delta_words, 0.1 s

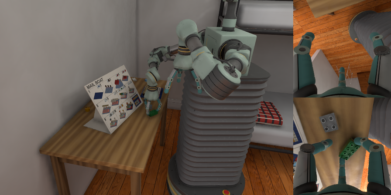R 39 689 1205, -3 100 4, 63 5 -77, 66, tips 0 -37 146, 37 22 148, -37 22 148. L 162 371 860, 0 100 0, -2 0 100, 142, tips 0 82 147, 71 -41 147, -71 -41 147. Base. Camera 714, 1 44 90, 100 -2 0

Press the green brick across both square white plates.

R up 10 close 15t500499501i486498497m514498497 L right 0 B500500500
